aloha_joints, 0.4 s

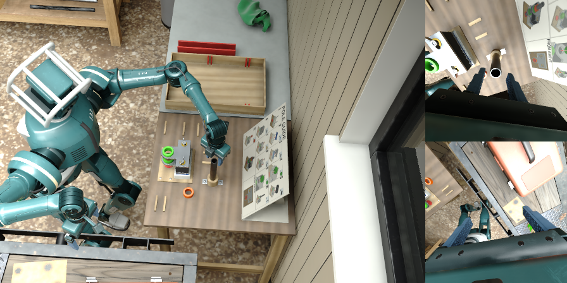R joints -5 127 33 102 -47 103 -150, 342 -338 411, 0 0 -100, 0 -100 0, 110. L joints 102 30 -99 70 -79 90 -66, 566 188 197, 0 0 -100, 96 -27 0, 47. Torso joints 392. Base. Camera 895 -753 1871, -18 51 -84, 92 39 4
[1.777, 0.516, -1.736, 1.229, -1.382, 1.578, -1.145, 0.42, -0.092, 2.211, 0.581, 1.787, -0.829, 1.798, -2.612, 1.00, 0.392, 0.000, 0.000, 0.000]

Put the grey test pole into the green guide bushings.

[1.735, 0.523, -1.748, 1.246, -1.406, 1.532, -1.137, 0.42, -0.092, 2.211, 0.581, 1.787, -0.829, 1.798, -2.612, 1.00, 0.392, 0.000, 0.000, 0.000]
